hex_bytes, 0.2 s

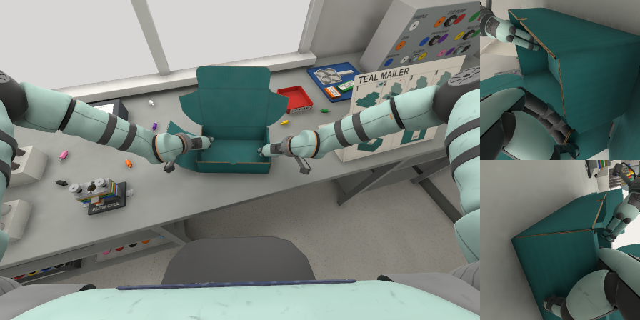R 103 572 392, -1 86 51, -100 -1 0, 3, tips 14 33 103, 18 49 104, 5 49 104. L -133 533 422, -11 65 75, -99 -6 -9, 7, tips 13 -26 103, 17 -46 104, 5 -47 103. Base. Head -1 55. Camera 598, 0 85 53, 100 0 0

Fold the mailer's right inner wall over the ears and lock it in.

8017FC7FF800800800FFF8008008008008008008008008006DD87E68582F87F7EAC2A80080E8078007ED8067F87EB80C800800800800800
